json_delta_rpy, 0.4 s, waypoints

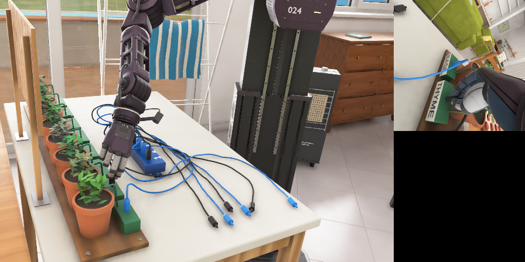R 447 -456 79, 5 -29 -95, 99 14 1, 3, tips 13 32 104, 19 47 104, 5 50 105, -9 34 55, -18 33 49. Base. Camera 1209 -298 536, -92 3 -40, -1 100 9

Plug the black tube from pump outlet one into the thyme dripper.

{"arm": {"position": {"x": -1.6, "y": 1.2, "z": -9.4}, "rotation": {"roll": -0.1, "pitch": 0.2, "yaw": 0.0}, "grip": 0.00, "thumb": {"thumb_x": 5.8, "thumb_y": 35.8, "thumb_z": -22.9}, "index": {"index_x": -3.6, "index_y": -17.8, "index_z": -9.0}, "middle": {"middle_x": -0.8, "middle_y": -20.2, "middle_z": -12.9}, "ring": {"ring_x": 0.1, "ring_y": 0.1, "ring_z": -3.5}, "little": {"little_x": 0.4, "little_y": 0.5, "little_z": -3.3}}, "base": {"forward": 0.1, "left": -0.1, "turn_left": 0.0}}
